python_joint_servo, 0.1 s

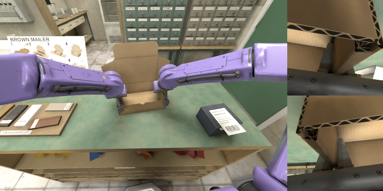R joints 149 25 31 112 -68 -48 79, 568 -175 37, 54 -5 -84, -2 100 -7, 15. L joints 152 -4 29 103 -45 -35 78, 568 57 29, 55 1 -84, -2 100 0, 13. Torso joints 615. Base. Head -9 45. Camera 129 -13 454, 70 -11 -70, -16 -99 0
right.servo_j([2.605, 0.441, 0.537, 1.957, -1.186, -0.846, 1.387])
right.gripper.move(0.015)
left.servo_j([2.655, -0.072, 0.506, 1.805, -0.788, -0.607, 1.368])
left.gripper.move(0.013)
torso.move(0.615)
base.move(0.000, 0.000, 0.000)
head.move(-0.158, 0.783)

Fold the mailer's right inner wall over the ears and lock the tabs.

right.servo_j([2.579, 0.419, 0.527, 1.953, -1.223, -0.836, 1.419])
right.gripper.move(0.009)
left.servo_j([2.642, -0.071, 0.506, 1.795, -0.785, -0.614, 1.362])
left.gripper.move(0.000)
